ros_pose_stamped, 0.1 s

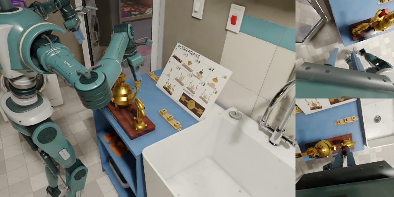R 316 -396 303, 25 -7 -96, -25 -97 0, 12. L 364 78 320, 21 -22 -95, -72 -70 0, 41. Base. Camera -263 -976 786, 60 54 -59, 68 -74 2
right_pose: {position: {x: 0.3157, y: -0.3956, z: 0.3026}, orientation: {x: 0.983, y: -0.126, z: 0.131, w: 0.018}}
right_gripper: {position: 0.0124}
left_pose: {position: {x: 0.3638, y: 0.0780, z: 0.3200}, orientation: {x: 0.910, y: -0.384, z: 0.142, w: 0.059}}
left_gripper: {position: 0.0405}
base: {forward: 0.0000, left: 0.0000, turn_left: 0.000}

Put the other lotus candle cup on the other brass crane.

right_pose: {position: {x: 0.3158, y: -0.3957, z: 0.3005}, orientation: {x: 0.983, y: -0.126, z: 0.130, w: 0.016}}
right_gripper: {position: 0.0001}
left_pose: {position: {x: 0.3641, y: 0.0776, z: 0.3198}, orientation: {x: 0.911, y: -0.384, z: 0.142, w: 0.059}}
base: {forward: 0.0000, left: -0.0002, turn_left: 0.000}
